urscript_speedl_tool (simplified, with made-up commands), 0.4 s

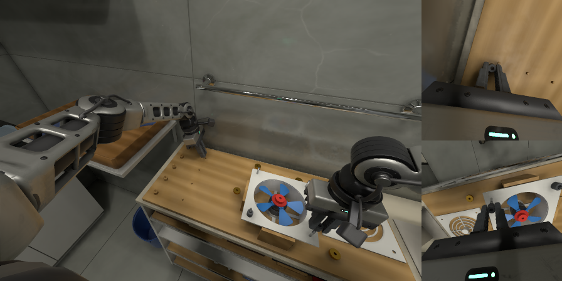R 249 384 163, 1 100 0, -94 1 35, 15. L -33 488 509, 33 94 -8, -23 0 -97, 14. Base. Camera 1322, 0 63 77, 100 0 0

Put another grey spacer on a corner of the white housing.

right: speedl(in_tool([-0.002, 0.001, 0.003, 0.00, 0.00, 0.00]), a=5)
right: rq_move(227)
left: speedl(in_tool([0.000, 0.000, 0.000, 0.00, 0.00, 0.00]), a=5)
left: rq_move(227)
set_base([0.000, 0.000, 0.000])
